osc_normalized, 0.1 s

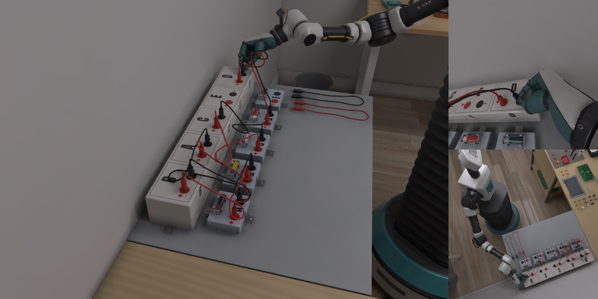R 604 -563 928, 69 35 -63, 44 -90 -1, 0, tips 15 43 122, 18 52 123, 7 45 62, -10 43 56, -22 42 51. Base. Camera 1333 448 1576, -42 -66 -63, -84 55 -2

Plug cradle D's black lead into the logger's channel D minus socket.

[0.000, 0.002, 0.001, 0.000, 0.000, 0.000, 1.00, 0.002, 0.010, -0.002, 0.000, 0.000, 0.000, 0.000, 0.000, 0.006, 0.000, 0.000, 0.000, 0.000, 0.000, 0.000, 0.000, 0.000, 0.000]
